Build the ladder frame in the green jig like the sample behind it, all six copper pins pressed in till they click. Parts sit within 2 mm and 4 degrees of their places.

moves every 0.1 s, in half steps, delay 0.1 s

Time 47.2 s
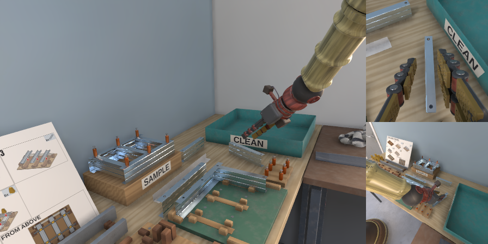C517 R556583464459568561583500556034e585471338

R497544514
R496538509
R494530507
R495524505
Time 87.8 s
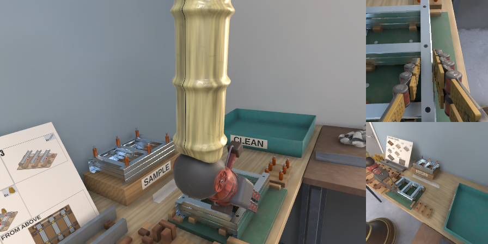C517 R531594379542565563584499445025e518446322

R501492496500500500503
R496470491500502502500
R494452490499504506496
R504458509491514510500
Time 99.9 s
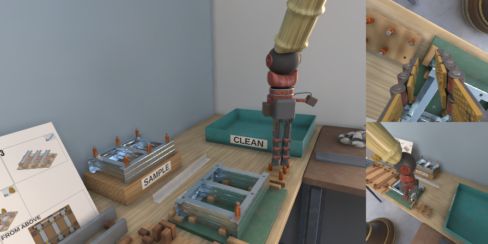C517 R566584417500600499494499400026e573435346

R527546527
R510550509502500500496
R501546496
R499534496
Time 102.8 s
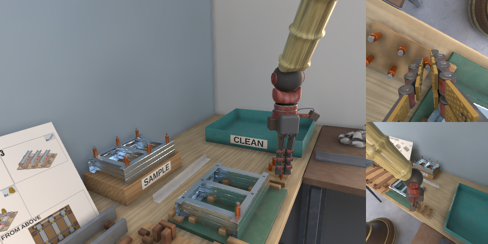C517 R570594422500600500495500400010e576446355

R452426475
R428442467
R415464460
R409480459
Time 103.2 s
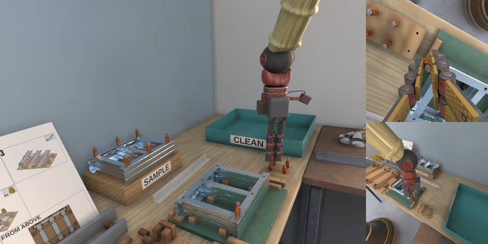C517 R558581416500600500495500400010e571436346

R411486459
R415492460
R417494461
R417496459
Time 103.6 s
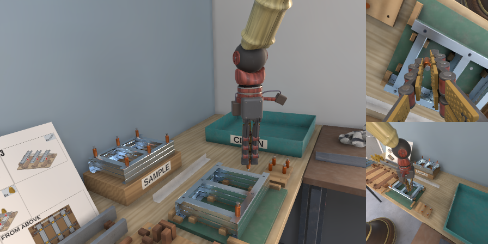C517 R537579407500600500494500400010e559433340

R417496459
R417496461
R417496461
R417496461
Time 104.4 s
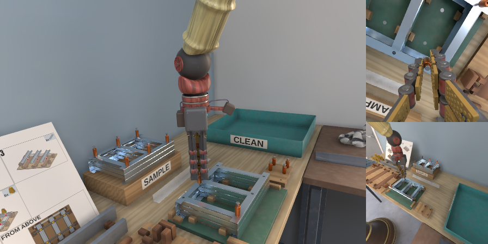C517 R502579392501600500494500400010e542433332

R452498475
R477498484
R493496494
hold
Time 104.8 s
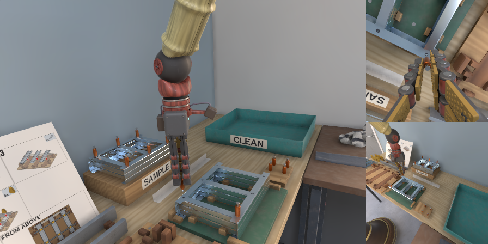C517 R493579388501600500494500400010e536434329

hold
R502508498
R502518498
R502520498
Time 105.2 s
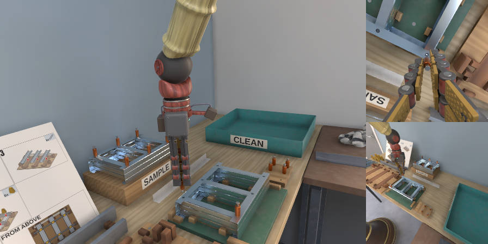C517 R493581388500600500494500400010e536434330

R502512500
R502510498
R503512497
R503514495
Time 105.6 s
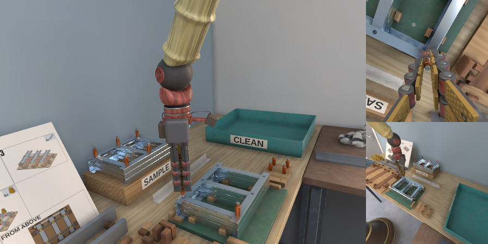C517 R493584388500600500494500400010e535437332

R506518493
R506522493
R506528493
R506522493498500500500
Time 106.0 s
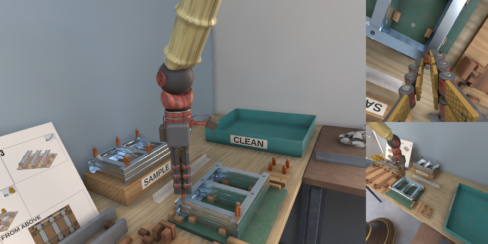C517 R493587388500600501495501400010e534438333

R506518493
hold
hold
R503508497
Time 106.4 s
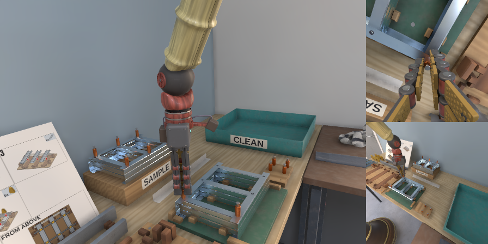C517 R493587388499600500495500400009e534439333

R500498498498500498513
R500496500
hold
hold
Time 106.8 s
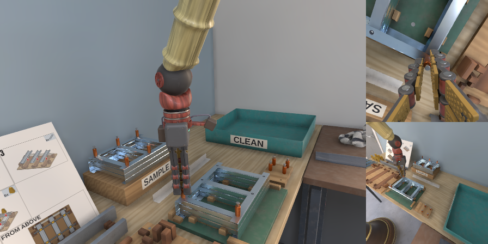C517 R493587389500600499494499400013e534439333

hold
hold
R503492497502500500504
R502472498
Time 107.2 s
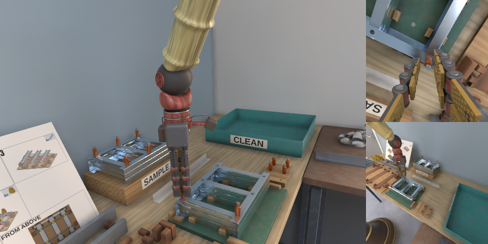C517 R493587389500600500494500400026e534439333

R510452502
R538456521
R571476541
R584494554
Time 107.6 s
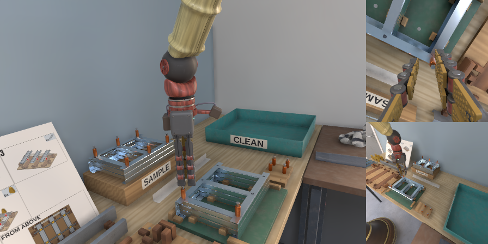C517 R498580392500600500495500400026e538435331

R586502556
R583506552500500500500
R579506549
R578504546
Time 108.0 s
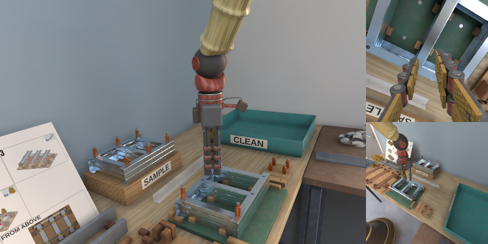C517 R516581404499600499494499400026e547436338

R578504546
R578504546
R576506546
R575504548
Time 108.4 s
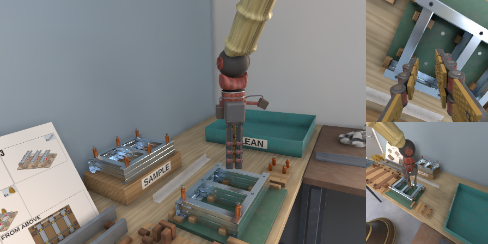C517 R533582415500600499494499400026e556438344

R576504546
R575504548
R575504548
R576506546
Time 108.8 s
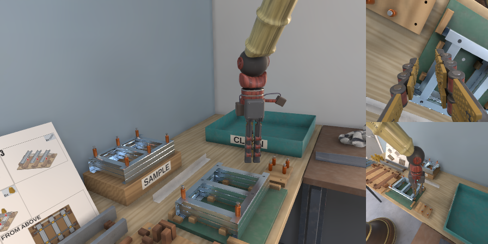C517 R549584425500600499494499400026e564442350

R574504546502500500500
R570512543
R563520537502500500497
R538536521
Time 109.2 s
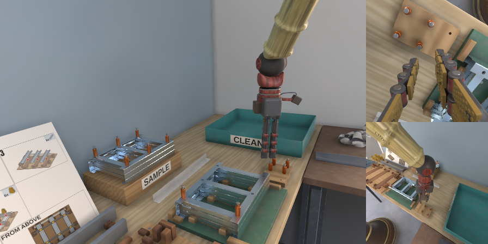C517 R564587435499600500494499400026e573448356

R513546507500500498496
R499546496
R499534496
R501516496
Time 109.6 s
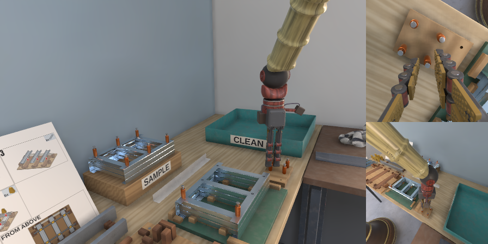C517 R567597437500600499495499400022e574455361

R503502497
hold
hold
hold
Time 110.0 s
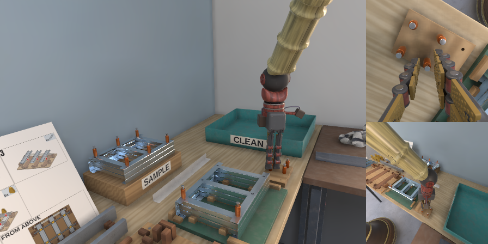C517 R567598437500600500495500400022e575457361

hold
R500496498502500500478
hold
hold
hold
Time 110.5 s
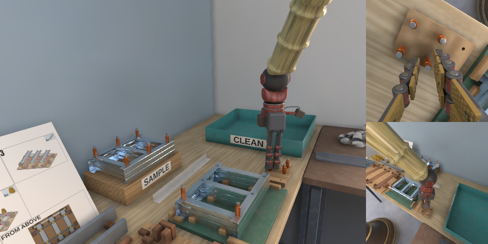C517 R567598437500600500495500400022e574456361

hold
hold
hold
hold
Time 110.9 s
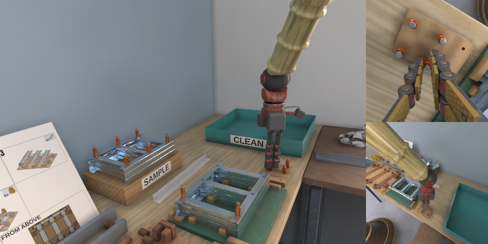C517 R567598437500600500495500400011e574456361

hold
hold
R503482497
R503456497
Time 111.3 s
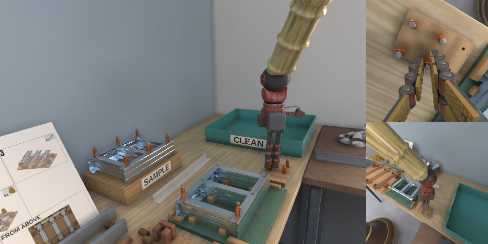C517 R567597437500600500495500400010e575456361

R495432487
R484418470
R470428444
R456448422
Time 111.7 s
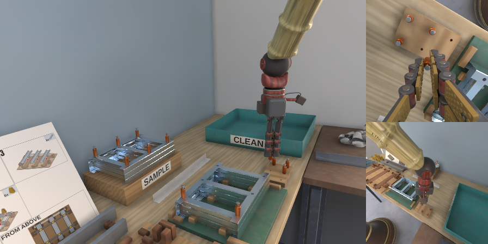C517 R565584433500600501494501400009e574447355

R449472408
R446486404
R446494404
R448496406
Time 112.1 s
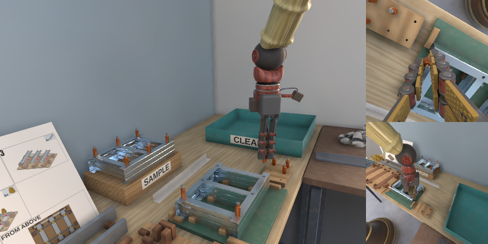C517 R552579412500600501495501400009e567433341

R451496409
R453496411
R458496423
R467498439
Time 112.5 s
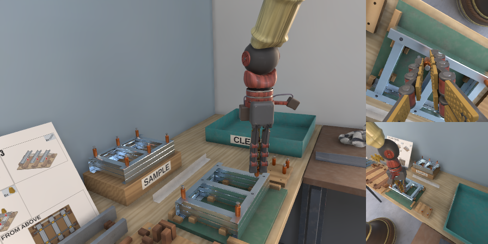C517 R542579395500600501495501400009e563428334

R480498461
R494496482
Re493498515
hold
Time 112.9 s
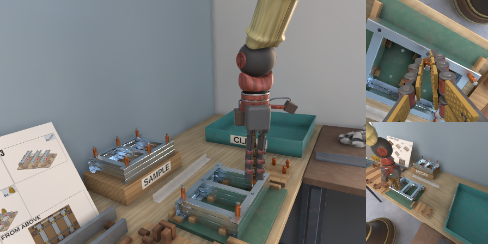C517 R539579388500600501495501400009e560426330

R500498498
R500496498500500500500
R501502496
R501512496
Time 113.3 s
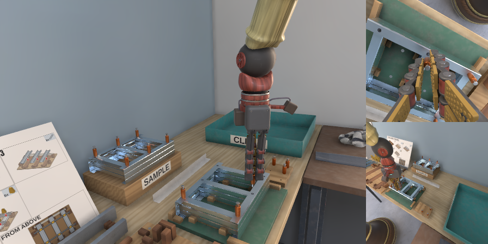C517 R538580389500600500495500400009e560426331

R501520496
R500518498
R501514496
R501510496
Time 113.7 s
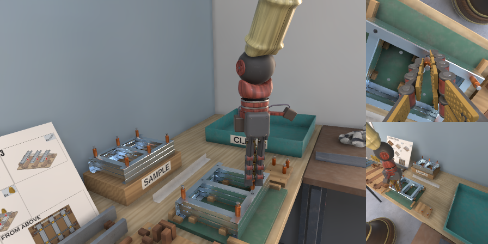C517 R538584388500600500495500400009e559428333

R503510497
R503516495
R504520493
R504524493
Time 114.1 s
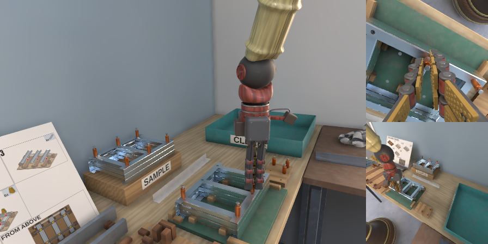C517 R538586388499600501495501400009e559429334

R504526493
hold
hold
R501506496
R498498500498500500513
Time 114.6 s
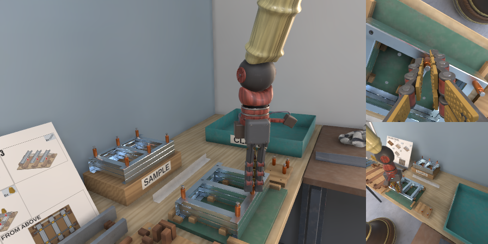C517 R538587388499600501495501400009e558430335

R498496500
hold
hold
hold
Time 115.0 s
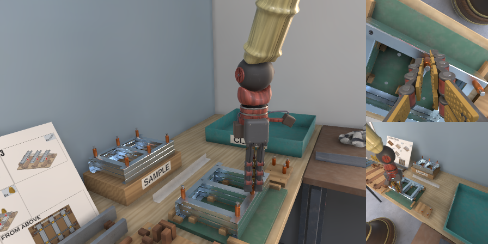C517 R538587388500600499495499400010e558431335

hold
R503492497500500500505
R504472499
R507452504
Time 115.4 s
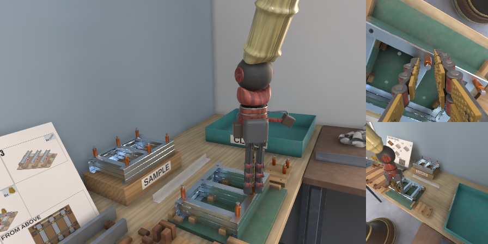C517 R538587389500600500495500400026e558430335

R527452527
R550468550
R564484570
R569494575
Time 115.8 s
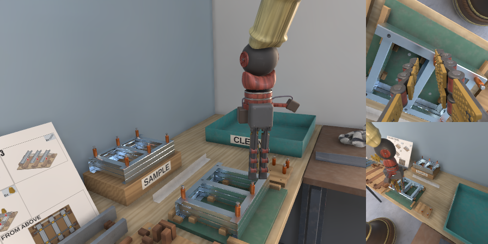C517 R543579394500600500495500400026e563427333

R569498573
R568500571
R564504568
R563510566
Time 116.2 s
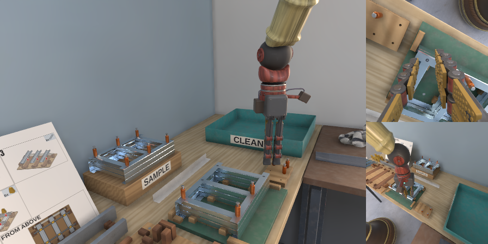C517 R560579413499600499495499400026e572434344

R561516563
R558524560
R550534552
R540542542502500498497
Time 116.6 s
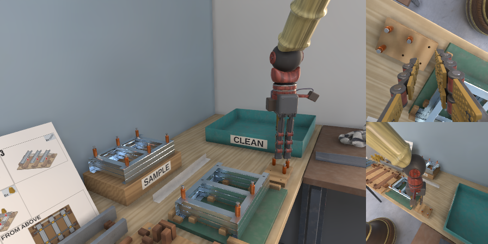C517 R572584427500600499495499400026e578443353

R524546522
R509548504502500498496
R501542496
R499532496
